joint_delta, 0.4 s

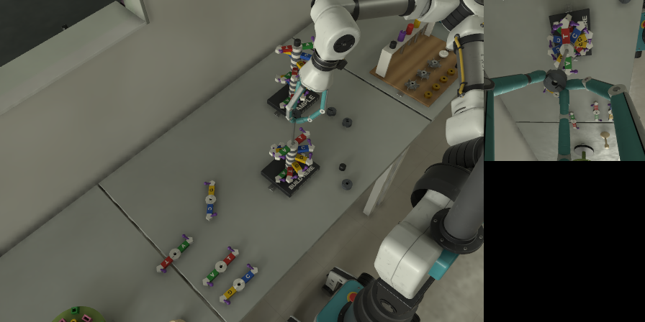R joints 123 52 -97 113 -72 83 100, 467 -110 1063, 17 19 -97, -78 63 -1, 21, tips 0 -36 200, 6 4 199, -6 3 199. Torso joints 289. Base. Camera 35 449 1936, 42 -35 -84, -70 -71 -6

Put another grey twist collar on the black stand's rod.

R487503492510485487505485t500509499i498495498m502494498 B500500500
